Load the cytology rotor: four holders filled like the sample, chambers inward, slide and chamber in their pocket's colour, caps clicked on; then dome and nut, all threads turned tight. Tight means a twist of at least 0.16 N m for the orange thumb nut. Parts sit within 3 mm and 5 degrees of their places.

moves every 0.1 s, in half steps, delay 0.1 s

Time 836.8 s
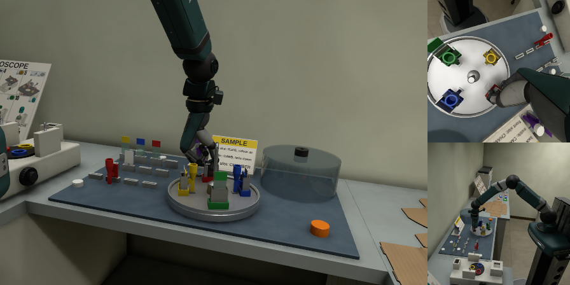C515 R503561427563577513423564495000t534550617i520542563m505545615e460444367

Rt495499501
Rt494500499
Rt490495501
Rt486492501
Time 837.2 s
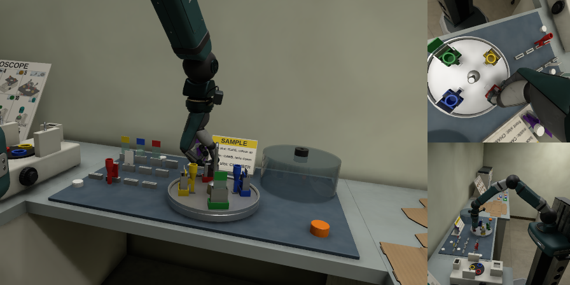C515 R503561427563577513423564495000t531549618i520542563m505544616e460444367

Rt485490501m500499499
Rt484490501m500500499
Rt484494500
hold
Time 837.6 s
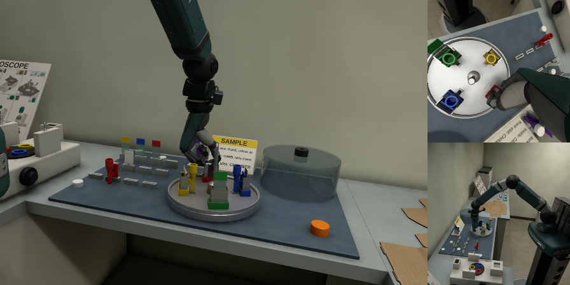C515 R503561427563577512423563495000t529544616i520542563m505544616e460444367

hold
hold
hold
Rt502498504
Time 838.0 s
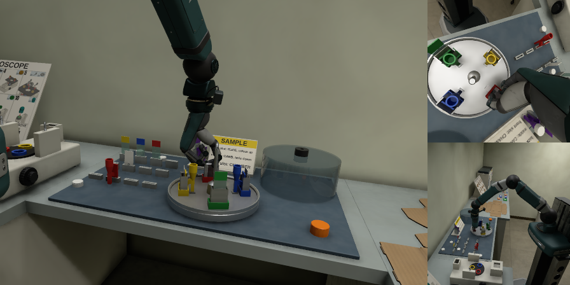C515 R503561427563577512423563495000t529543616i520542563m505545616e460444367

Rt510499503
Rt509500503m500499500
Rt508499501m500500501
Rt507498500
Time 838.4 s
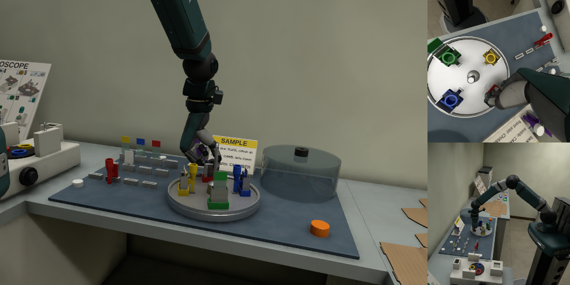C515 R503561427563577512423564495000t537542619i520542563m505544616e460444367

Rt504497501
Rt501497501
hold
hold
R498482501
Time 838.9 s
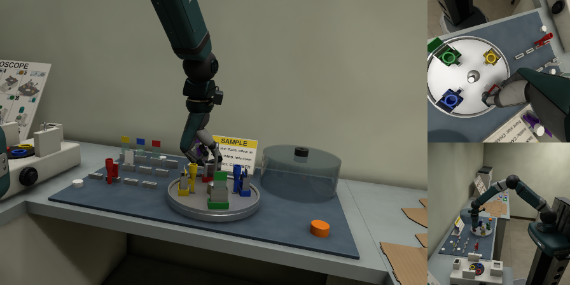C515 R503561427563577513423564495000t541539620i520542563m505544616e460444367

R500464503
R500452503
R500454500
R500472500
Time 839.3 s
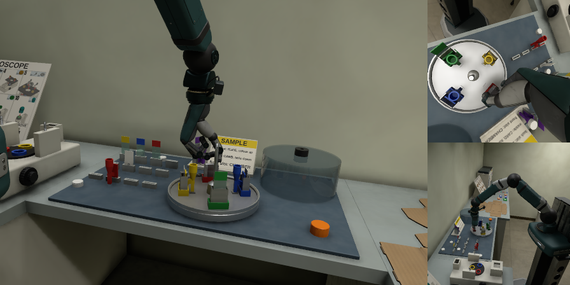C515 R503555428563577513423564495000t540538620i520542563m505544617e459441365

hold
R500498500
hold
R500500500t501480502
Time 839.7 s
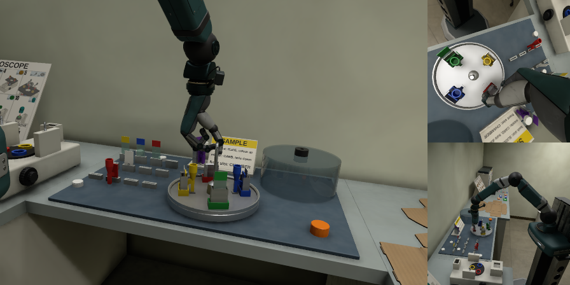C515 R503551428563577513423564495000t540538620i520542563m505544617e459439364

Rt499486501
Rt497504499
Rt496525495
Rt497526495
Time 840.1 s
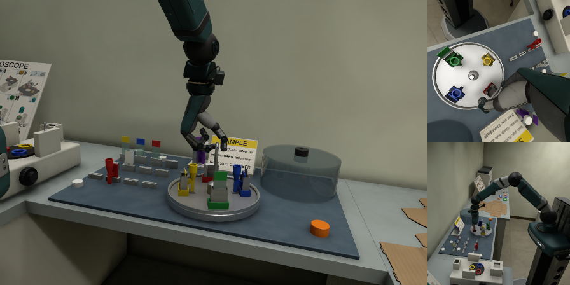C515 R503551428563577513423564495002t540527621i520542563m505544617e459439364

Rt498518495
hold
Rt500504498
hold
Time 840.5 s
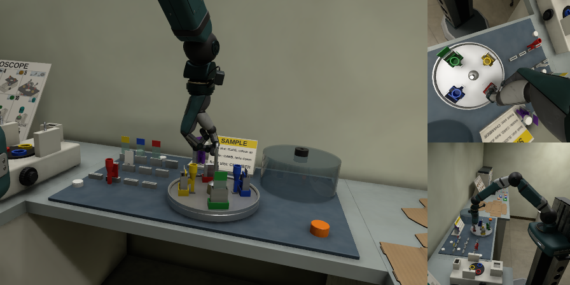C515 R503551428563577513423564495000t536552616i520542563m505544617e459439364

hold
R479498505500502500500
R455498513498506501500
R429498521500510503500
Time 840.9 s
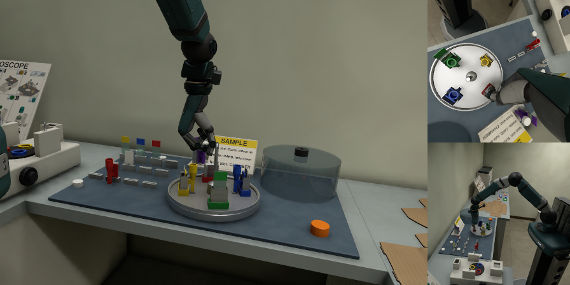C515 R500551428562577512423563496000t537554615i520542563m505544617e458439364

R411498527500512503500
R401498530498516504500
R398498529495518504500
R399498531495520504500
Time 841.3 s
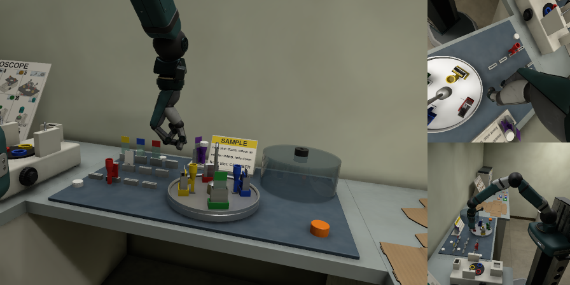C515 R481551434562579504421562503000t537554615i520542563m505544617e450438367

R399498531497520502500
R398498529497520502500
R401500530497518502500
R405504529496516501500
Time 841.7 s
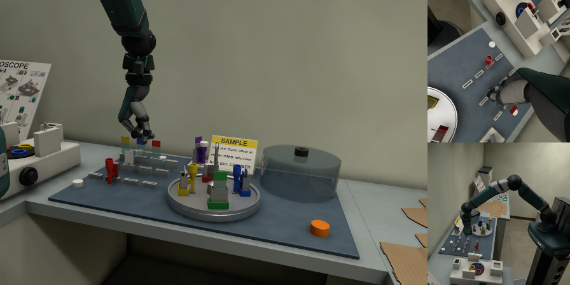C515 R459550440560580493421560513000t537554615i520542563m505544617e440440371

R413510526496514501500
R438522517
R467528509500504500500
R488520504
